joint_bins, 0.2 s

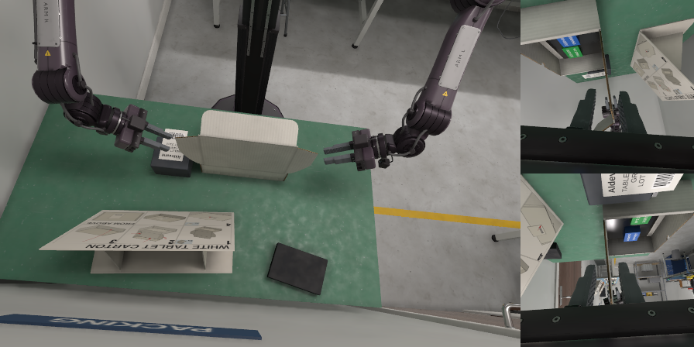R joints 55 47 -81 57 -58 42 6, 510 -227 208, -1 79 -61, -100 -1 0, 28. L joints 61 56 -99 68 -29 53 12, 503 238 226, 7 -86 -51, 97 -7 24, 28. Torso joints 945. Base. Camera 865 -12 931, -37 8 -93, -7 99 11

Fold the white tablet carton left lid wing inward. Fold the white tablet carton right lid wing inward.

128 128 128 129 128 128 128 65 136 119 122 122 114 119 150 65 128 128 128 128
